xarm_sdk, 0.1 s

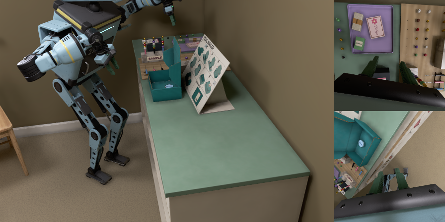R 415 -242 216, 14 37 -92, 5 -93 -37, 32. L 306 560 212, 25 11 -96, 44 -90 1, 58. Base. Camera 1446 -1422 918, -45 72 -53, 86 50 -5
right.set_servo_cartesian([414.7, -241.9, 216.2, -158.0, -8.2, -0.4])
right.set_gripper_position(248)
left.set_servo_cartesian([305.9, 560.4, 211.5, 179.5, -15.8, 26.2])
left.set_gripper_position(452)
base.move(0.0, 0.0, 0.0)

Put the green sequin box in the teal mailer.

right.set_servo_cartesian([414.5, -242.1, 216.5, -158.0, -8.2, -0.4])
left.set_servo_cartesian([285.8, 610.7, 211.5, 180.0, -16.1, 25.1])
base.move(0.0, 0.1, 0.0)
